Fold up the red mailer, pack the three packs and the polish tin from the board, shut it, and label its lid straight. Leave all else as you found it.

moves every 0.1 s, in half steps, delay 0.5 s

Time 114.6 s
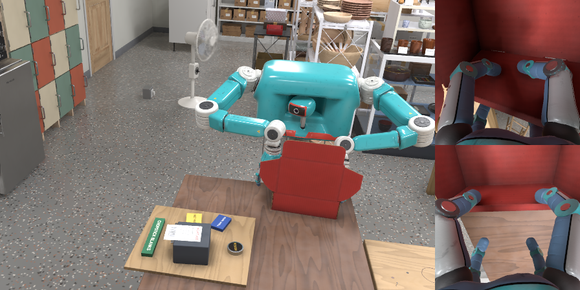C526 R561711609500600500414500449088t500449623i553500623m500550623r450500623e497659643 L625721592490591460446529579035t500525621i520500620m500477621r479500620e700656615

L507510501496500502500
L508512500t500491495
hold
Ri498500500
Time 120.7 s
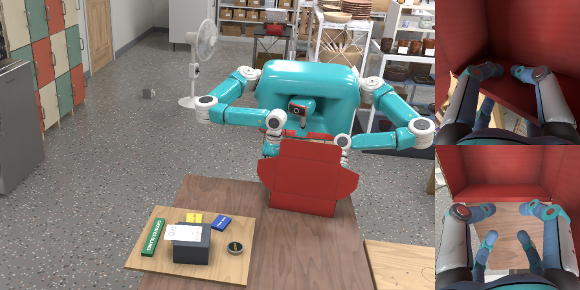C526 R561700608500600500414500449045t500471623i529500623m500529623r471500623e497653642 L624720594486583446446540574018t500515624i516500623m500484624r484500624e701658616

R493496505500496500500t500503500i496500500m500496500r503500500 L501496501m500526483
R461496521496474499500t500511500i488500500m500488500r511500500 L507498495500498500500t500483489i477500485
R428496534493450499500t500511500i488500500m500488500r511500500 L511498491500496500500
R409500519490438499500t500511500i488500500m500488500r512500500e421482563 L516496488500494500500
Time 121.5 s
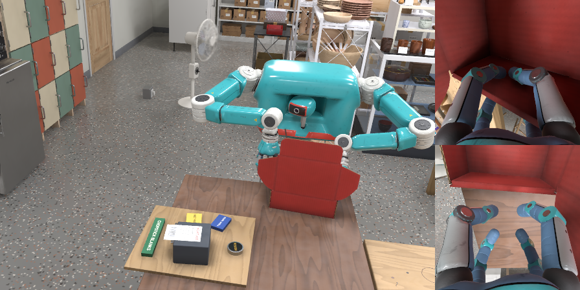C526 R555700611500600498422499437033t500477623i523500624m500523624r476500623e493652645 L625720593487583446445540574011t500511623i512500622m500487623r487500623e701658616

R418512438497436506500t500511495i485500492m500486492r515500492 L515496489500494500500
R422514434502438507500t500499502i504500503m500504503r497500502
R425514431505440507500t500499501i500500501m500500501r500500501 L501498499t500487493i482500489m500520489r519500489
R430514425507442507500t500495503i507500504m500506504r494500504 Lt500496498i494500497m500507497r507500497
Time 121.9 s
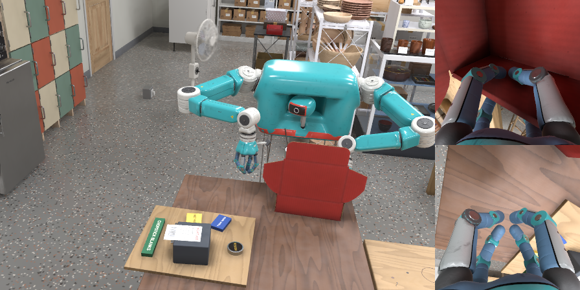C526 R535701607502600490462492408011t500487621i511500620m500511620r488500620e478649658 L629720590490583445441540570011t500511623i512500622m500487623r487500623e704657617

R435516423509442508500 Lt500501500i501500500m500499500r499500500
R447516427509446505500m500504502 Lt500502500i502500500m500498500r498500500
R462516432507452504500 Lt500503500i503500500m500497500r497500500
R472512447504462504500 Lt500504499i504500499m500497499r496500499
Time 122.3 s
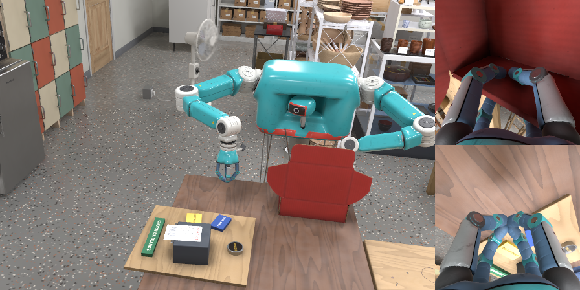C526 R517705593502600491509491401006t500490621i508500621m500509621r491500620e476649660 L632720588492583445439540568011t500511623i512500622m500487623r487500623e706656618

R486504474501480501500 Lt500513500i513500500m500488499r488500500
R495498493 L500496503t500522499i523500499m500480499r480500499
Lt500517500i518500500m500483500r483500500
Lt500509500i511500500
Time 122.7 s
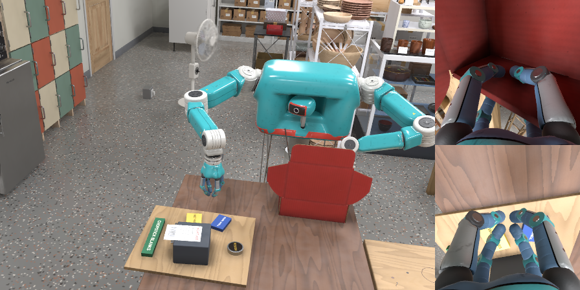C526 R504709577501600499548498413013t500486623i513500623m500513623r487500623e486650650 L632720588492583445439540568016t500514623i514500623m500485624r485500623e706656618

hold
hold
R499496504
hold
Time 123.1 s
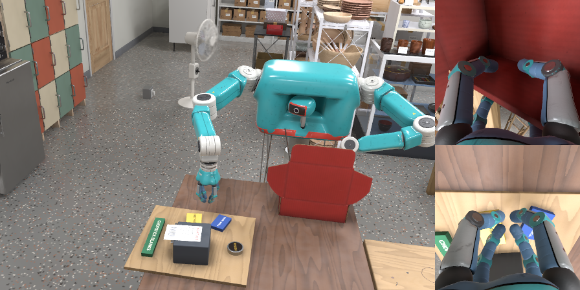C526 R501710571501600500559500420014t500486623i514500623m500514623r487500623e494651644 L632720588492583445439540568047t500531623i529500622m500471623r471500623e706656618

hold
hold
R493526507500498500500 L499486499511500488500t500503500i503500500m500496500r497500500
R486552512 L500474497525500479500
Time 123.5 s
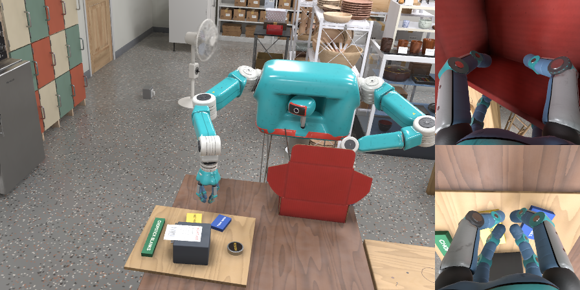C526 R501710571500600500559500420014t500486623i514500623m500514623r487500623e494651644 L632720588492583445439540568058t500536623i536500622m500465623r464500623e706656618

R482560511499498501500 L501462496532500492500m500497500
R488552508 L508454497534500507500t500504500i504500500m500496500r496500500
R496536504 L514452497536498506500t500506500i507500500m500494500r493500500
R499524501500500500500 L514456494535500497500t500504500i504500500m500496500r496500500
R499518501 L518466492535500494500t500509500i510500500m500490500r490500500
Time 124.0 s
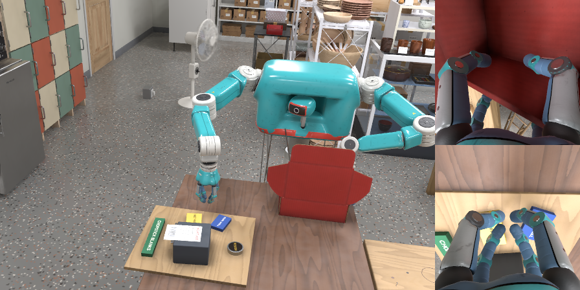C526 R500713572500600500560500420014t500486623i514500623m500514623r487500623e494652644 L632719588495585447440539570060t500537623i536500622m500464623r464500623e704655617

R500516503 L528478493535500494500m500492500
R502518513e490502507 L528494502529500495500
R504518525r499500500 L520506508521500498500i503500500
R506516541 L510516507
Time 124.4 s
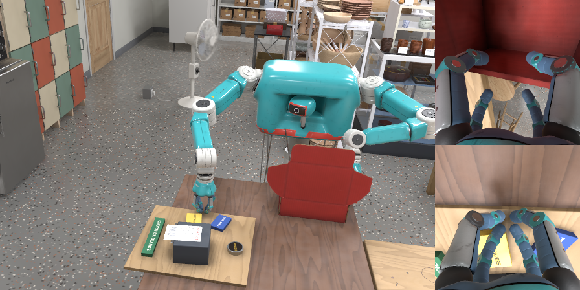C526 R498724573500600500560500420014t500486623i514500623m500514623r487500623e494658645 L633710587496595470440521577069t500542623i541500623m500459623r459500623e705646616

R507516558 L503520506503500500500
R507516566 L499522504
R509516570 L499522501i500500501
R510502563r501500500 L499522501
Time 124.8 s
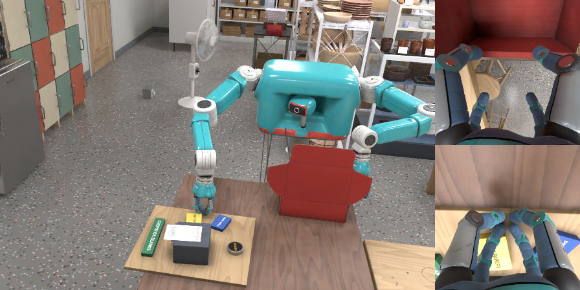C526 R498725574500600499560499420014t500486623i513500623m500513623r486500623e494658645 L639706587500600495441504581086t500550623i550500623m500450623r450500623e705643616

R511496565 L499522504
R511496567 Li503500502
R511498570
R511498570 Li504500502
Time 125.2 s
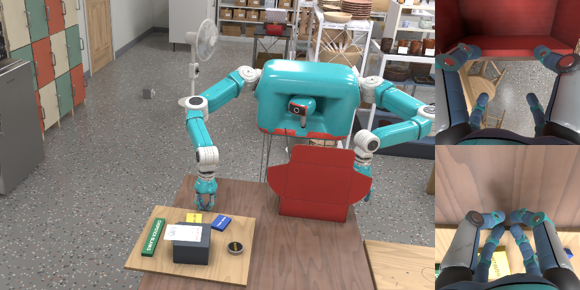C526 R499727583499600499560500420014t500486623i514500623m500514623r485500623e485658653 L640709588499600500441500581088t500550623i551500622m500450623r449500623e706645616

R511498570 L502516504i505500503
R511498567e473482541 L503494506i506500503
R510498566 L507466507505496494500t500495500i496500502m500505500r505500500
R510498563 L515436514501472501500t500488500i489500500m500512500r513500500
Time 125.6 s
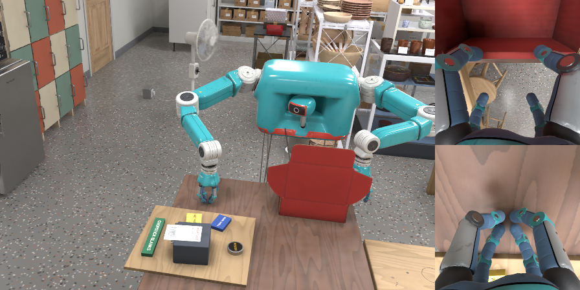C526 R501728598500600499560500420014t500486623i514500623m500514623r486500623e475657664 L639709587497600498441500581088t500551623i548500622m500450623r449500623e706645616

R510496560 L521416525496446510500t500489500i491500499m500512500
R511496553 L528414520495432517500t500489500i489500499m500512500r512500500
R509498546 L527416506498428520500t500489500i488500499m500512500r512500500
R504498537 L522420493504428520500t500488500i488500500m500512500r512500500
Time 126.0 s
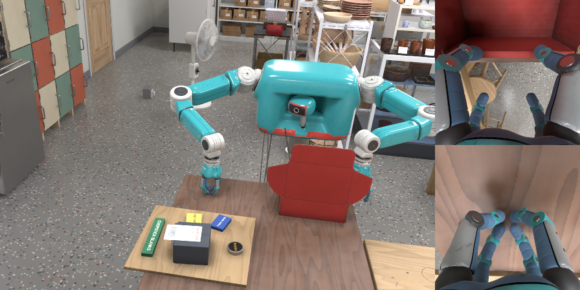C526 R504728613500600499560500420014t500486623i514500623m500514623r486500623e468654674 L640709588498600499441500581088t500551623i551500624m500450623r449500623e706645616

R504496528 L518422484509428519500t500495500m500504500r507500500
R503486514 L514428473515426516500t500489497i483500495m500516495r516500495e509466511
R500476503 L510436463520428513500t500497500i497500500m500503500r502500500
R498464496 L502446450526430510500t500495499i493500498m500508498r507500498
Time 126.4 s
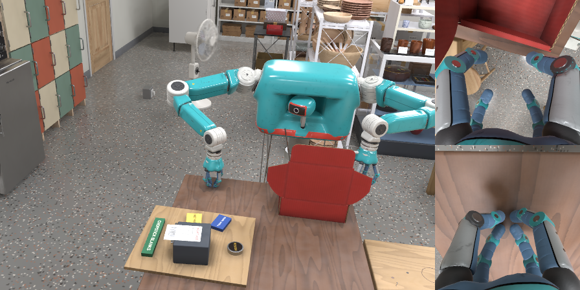C526 R506728626500600500560500420014t500486623i514500623m500514623r486500623e465651681 L644693591492600496417495556064t500538623i541500623m500461623r462500623e715637621

R497456492t500496500i504500500m500504500r496500500 L495458438529432507500t500487495i482500493m500517493r517500493
R484450467500492500500t500488500i513500500m500512500r488500500 L486480424526440505500t500502501i502500502m500497502r497500502
R469448442500484500500t500480500i520500500m500520500r480500500 L478500420520452502500i507500503m500492503
R463450428500478500500t500476500i525500500m500525500r474500500 L484504450510472501500t500508503m500489504
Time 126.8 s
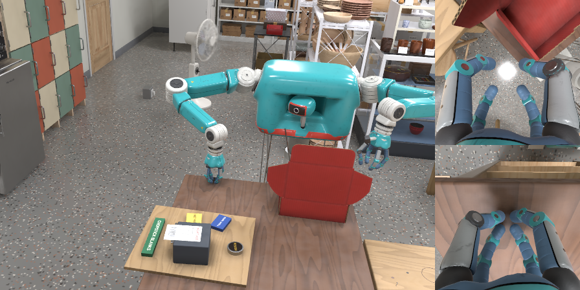C526 R507727632500600500560500420014t500486623i514500623m500514623r486500623e463650685 L648676587481598494402481503041t500527622i527500622m500473622r474500622e721630625

R465456432500478500500t500474500i527500500m500528500r472500500 L495500485
R479472461500486500500t500475500i527500500m500527500r473500500
R492488488i519500499
Rm500510499
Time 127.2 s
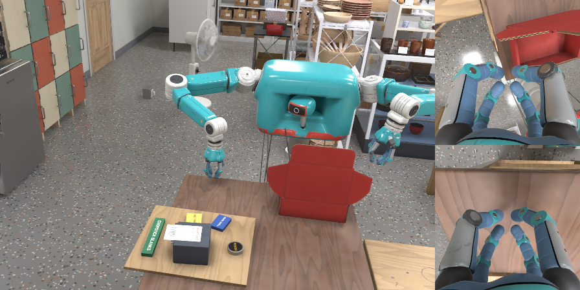C526 R505718629500600500562500422023t500481623i518500623m500518623r483500623e463645685 L646668574475597503415480451019t500518620i515500619m500485619r486500619e712628620

hold
hold
R488476510500534500500t500498500i502500500m500502500r498500500
R474456517500566500500t500497500i504500500m500504500r496500500
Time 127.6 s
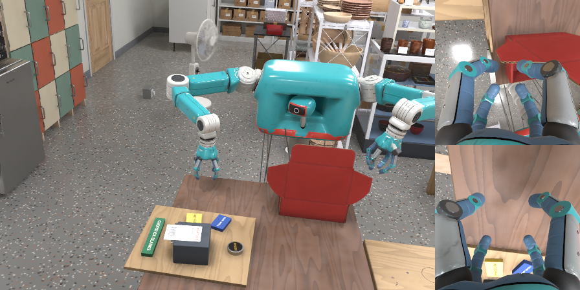C526 R498710615500600500573500431085t500450624i548500624m500548624r452500624e465644679 L644669567474597504422482440037t500525623i525500623m500475623r475500623e706628617

R464450518500576500500i503500500e488464527
R460454520501576501500
R457456520501576501500
R454458520500576500500
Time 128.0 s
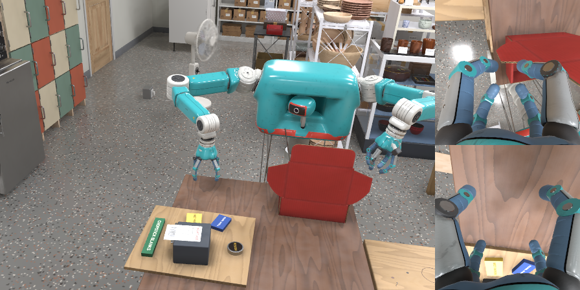C526 R498709615500600500573500431103t500442624i558500623m500558623r442500623e465644679 L644669567474597504422482441038t500525623i525500623m500474623r475500623e707628617

R453460522500576500500
R454460523500576500500
R454460523499576501500
R453460522499576501500
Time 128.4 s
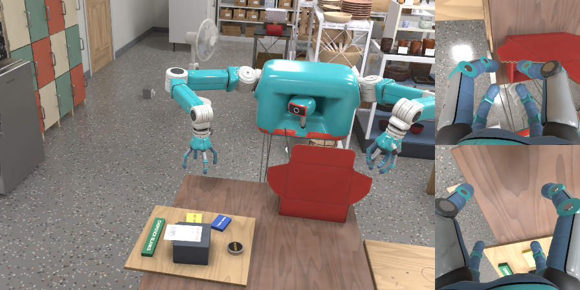C526 R491700619500600500527501404109t500439624i561500623m500561623r439500623e463637685 L644669567474597504422482441038t500525623i525500623m500474623r475500623e707628617

R454458523499574501500
R460460523499570501500
R477474514500544500500
R493490505
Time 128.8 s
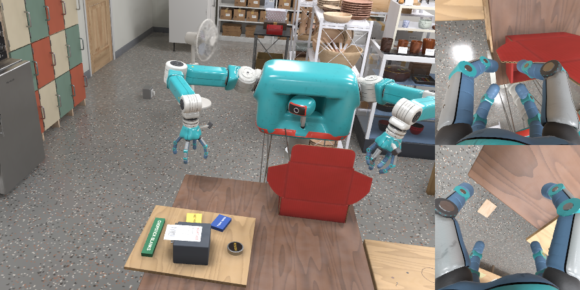C526 R481691623500600501470501405109t500439624i561500623m500562623r438500623e461631693 L644669567474597504422482441038t500525623i525500623m500474623r475500623e707628617

L500498500
hold
R501498499t500504500i496500500m500496500r503500500
R508506483500490500500t500512500i488500500m500488500r511500500
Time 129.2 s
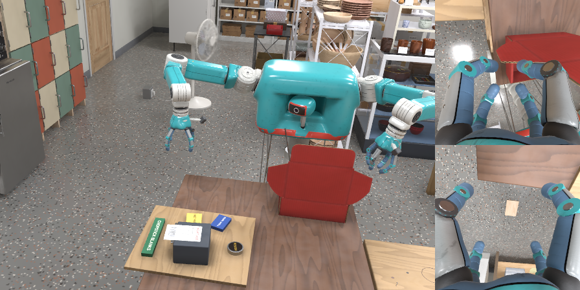C526 R471683628500600500424500435109t500439624i561500623m500562623r438500623e461626700 L644669567474597504422482441038t500525623i525500623m500474623r475500623e707628617

R514514467500480500500i488500500r511500500
R518520460500476500500t500508499i488500500m500489500r511500500
R519520458499474499500t500504499i488500500m500488500r511500500e507516454
R521518459500472497500t500503500i488500500m500488500r511500500e508516456
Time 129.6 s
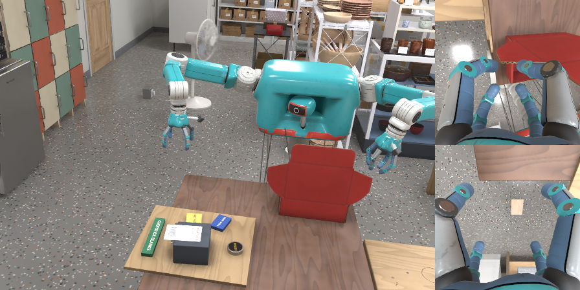C526 R470682628500600500420500440109t500439624i561500623m500562623r438500623e461626700 L644669567474597504422482441038t500525623i525500623m500474623r475500623e707628617

R520516461500472497500t500505500i488500500m500488500r512500500
R520518461500470497500t500507500i488500500m500488500r512500500
R520518461500470497500t500510500i488500500m500488500r512500500
R522518461500470497500t500512500i488500500m500487500r513500500
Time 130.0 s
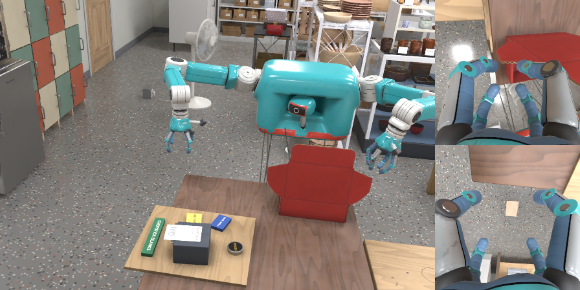C526 R472685622500600500427500431086t500450623i549500623m500550623r449500623e461630694 L644669567474597504422482441038t500525623i525500623m500474623r475500623e707628617

R522518461499470499500t500512500i488500500m500487500r513500500
R521518462499470499500t500512500i488500500m500487500r513500500
R521518462499470499500t500512500i489500500r512500500
R521518462499470499500t500512500i494500500m500494499r507500499
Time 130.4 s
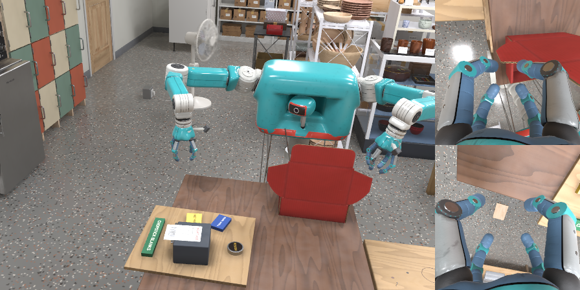C526 R477690613502600501444502417066t500456623i535500623m500536623r463500624e463634684 L644669567474597504422482441038t500525623i525500623m500474623r475500623e707628617

R524518462499470499500t500510500i497500499
R524518462499470499500t500507497i487500494m500486494r513500494
R521518462499470499500t500503500i498500500m500498500r502500500
R521518462499470499500t500505498i493500497m500494497r507500497
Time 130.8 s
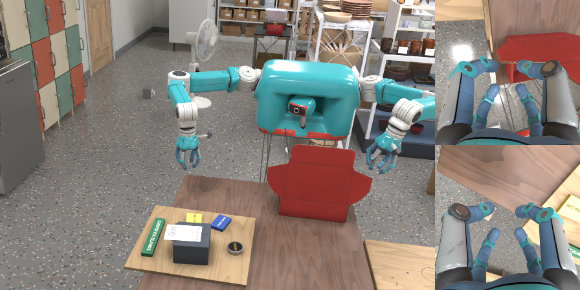C526 R482694604504600501465502406037t500471623i521500624m500521624r477500624e467639675 L644669567474597504422482441038t500525623i525500623m500474623r475500623e707628617

R524518462497470500500t500512494i486500492m500487492r514500492
R524518462497470500500t500501500i501500500m500500501r500500501
R523518464499470501500t500502499i495500498m500494498r505500498
R523520464497470503500t500496503i507500503m500506503r493500503
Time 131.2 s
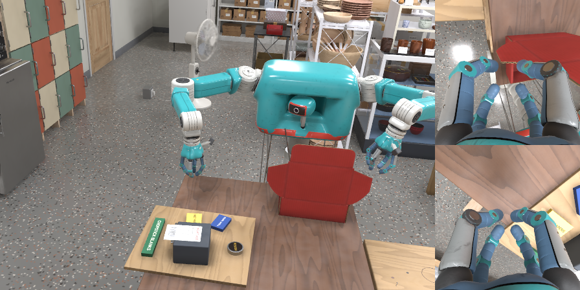C526 R487699595505600502488502401016t500484623i513500622m500513622r487500622e472643666 L644669567474597504422482441038t500525623i525500623m500474623r475500623e707628617

R524520462497472503500
R523518464497472503500i506500503
R523518464497470503500
R523520464497470503500
